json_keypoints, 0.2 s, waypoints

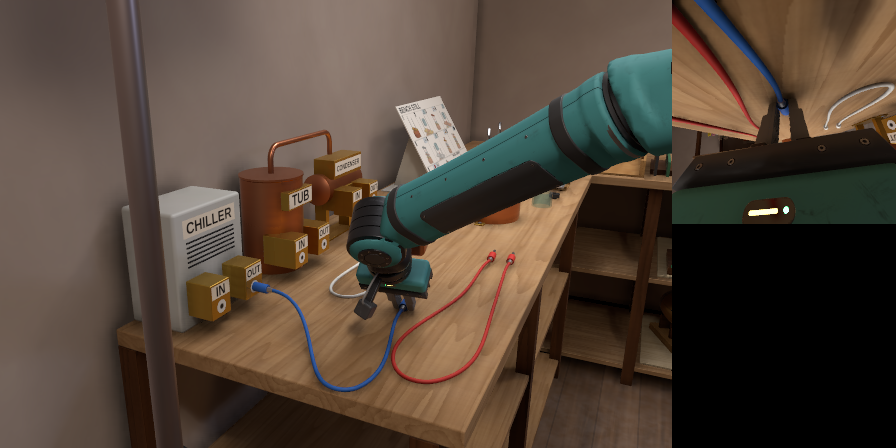R 397 -459 17, -20 -61 -76, 95 -31 0, 14. Camera 441 475 443, 7 -95 -29, -100 -8 -1
{"arm": {"points": [421.1, -385.4, 108.5, 380.6, -453.6, 16.8, 413.2, -464.2, 16.8]}}

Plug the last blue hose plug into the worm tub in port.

{"arm": {"points": [418.0, -386.3, 124.1, 389.1, -458.7, 32.3, 408.8, -463.7, 32.3]}}
